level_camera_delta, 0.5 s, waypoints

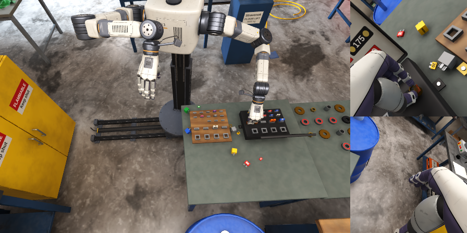R -111 639 525, 0 100 0, -22 0 -98, 96, tips 15 -12 123, 21 106 124, 4 106 125, -13 107 122, -28 104 102. L 420 1062 575, 1 100 0, 15 0 99, 0, tips 14 -36 124, 17 -58 125, 6 -44 65, -10 -41 57, -21 -40 52. Base. Camera 2019, -3 86 50, 100 4 0

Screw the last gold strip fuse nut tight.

R500500499500500500500 L500502501500547500500t503488496i501514495m500500498r499499499l500499499 B500500500
